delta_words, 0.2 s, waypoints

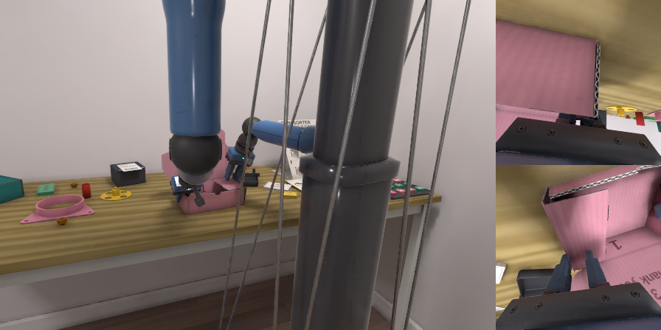R -51 329 1070, -33 90 27, -87 -18 -46, 28. L -225 378 963, -34 73 60, -88 -1 -48, 13. Base. Camera 1194, 1 25 97, 100 -3 0

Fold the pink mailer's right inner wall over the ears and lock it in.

R left 2 down 3 away 4 tipaway 0 open 1 L left 2 down 3 away 4 cw 1 close 13 B500500500
